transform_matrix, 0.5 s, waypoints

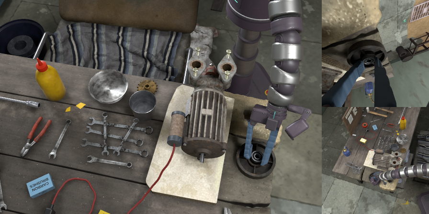R 413 769 487, 36 49 -80, -70 70 11, 39. Camera 856 1113 1656, -14 -49 -86, -94 35 -4
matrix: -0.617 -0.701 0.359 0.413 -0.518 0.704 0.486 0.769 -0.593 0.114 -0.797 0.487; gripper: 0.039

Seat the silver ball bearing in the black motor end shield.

matrix: -0.617 -0.700 0.360 0.415 -0.517 0.705 0.486 0.771 -0.594 0.114 -0.797 0.487; gripper: 0.031
